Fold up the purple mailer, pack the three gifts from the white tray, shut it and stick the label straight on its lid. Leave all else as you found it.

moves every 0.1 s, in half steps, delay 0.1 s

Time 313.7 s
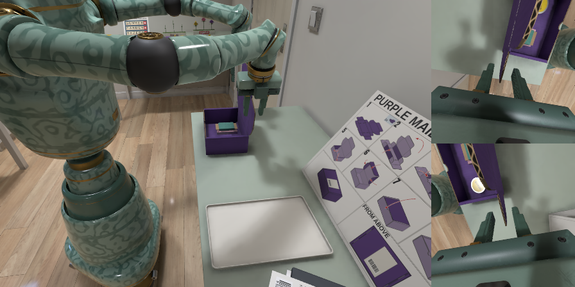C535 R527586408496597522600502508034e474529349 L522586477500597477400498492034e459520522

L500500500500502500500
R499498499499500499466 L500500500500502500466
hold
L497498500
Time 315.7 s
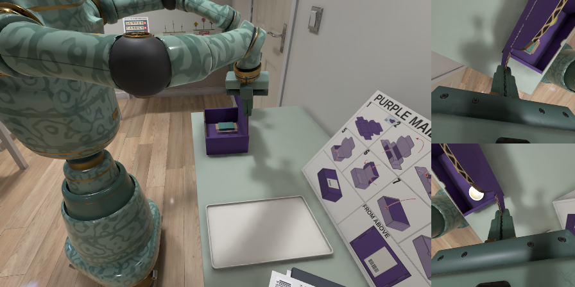C535 R522586409511597522597495475002e471527339 L517586476514597480409505460002e454514530

R483502505504534493500 L483500494496466493500
R484500504504534493500 L483500494496468493500
R483502505504534493500 L485502493496468493500
R484504507504534493500e499486496 L485502493496466493500
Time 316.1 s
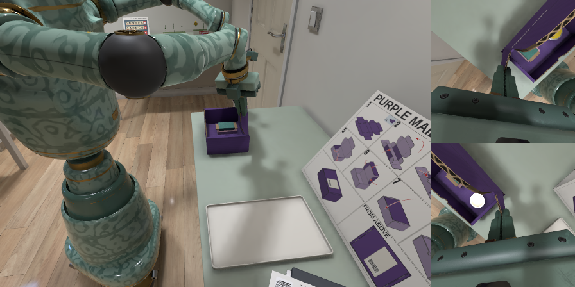C535 R519586409521596521588491453002e470526337 L514586475523596483420509441002e452511532

R486502505506534494500 L486502491496466493500
R486502505506534494500 L486502491494466494500
R486504508506534494500 L486502491494466494500e502482490
R486504508506534494500 L487504490494466494500e505480485
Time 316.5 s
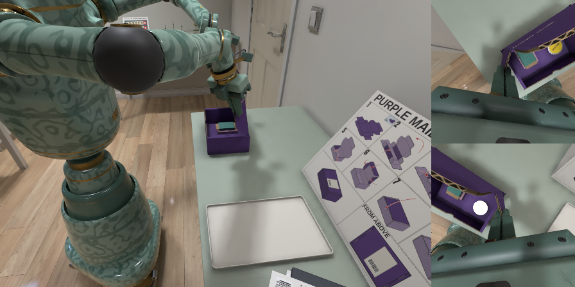C535 R515587411532593517570489429002e470523336 L511587473534593488441511420002e452507531

R487502507506534494500 L487502490494468494500
R489504508507534493500 L487504490493468493500
R489504508507534493500 L490504490493466493500
R487504510509532495500 L490504490493466493500
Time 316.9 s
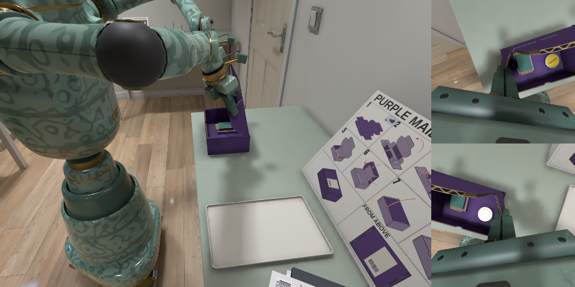C535 R512588413540591513549491413002e471523338 L508588471542591493464509407002e453504528

R490504510509532495500 L490504490492468494500
R490504510509534495500 L492504489492468494500
R491504511509534495500 L492504489490466493500
R491504511510532493500 L492504489490466493500
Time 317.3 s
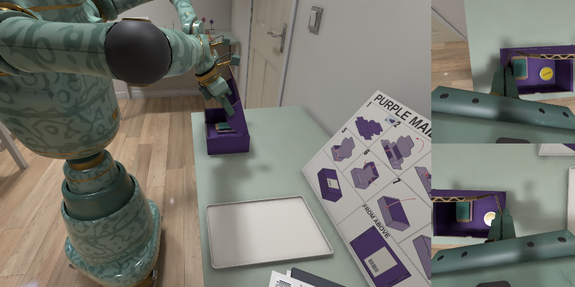C535 R510589415546589508528494404002e472523341 L507588468547588498486506401002e454504525

R491504511510532493500 L492504489490468493500
R493504510510532493500 L495504489490468493500
R493506510510530493500 L493506490490470493500
R487512504507520482500 L486514494495482483500e510522490
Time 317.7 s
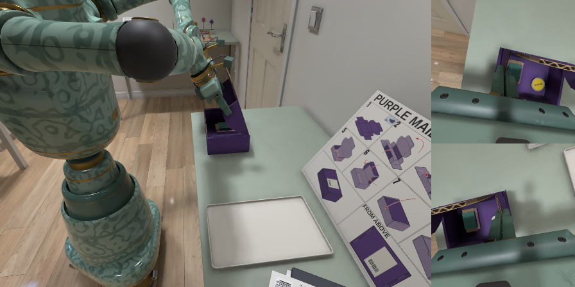C535 R509590417552585502500502400002e474524347 L506589466552585506514498401002e457505520

R480518500503508469500 L477520497501494472500e510544502
R477522497501502463500 L476524498504500466500e510566507
R479524498501500463500 L479526498502500465500e508576506
R482526498501500463500e500556517 L479528498501500466500e504582502
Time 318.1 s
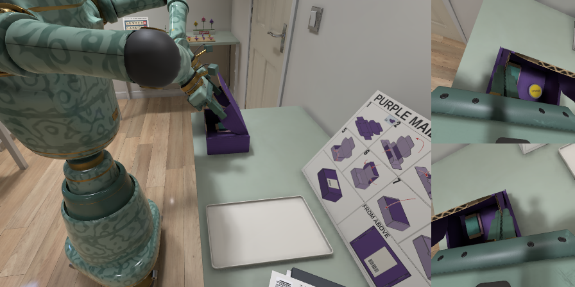C535 R504594417570572502496507400002e474530350 L502594465570571508518494402002e459518521

R483526500499500465500e491578511 L480528497502500468500e501592501
R484528498499498465500e483592502 L482530498505502468500e491604505
R486528497497496462500e473596498 L484530498508506465500e480608508
R489530497495498463500e467592501 L486532500508506465500e474602505
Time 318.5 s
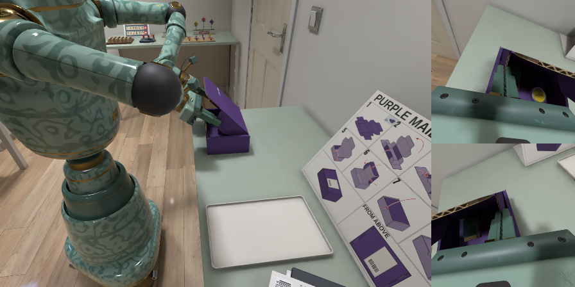C535 R501600417586551504500508400002e471549350 L498600465586550510515493401002e458540522

R490528498496498467500e469576505 L487530498506504469500e473588501
R494516500496498479500e482546504 L490518498505502482500
R497504500e493518504
hold
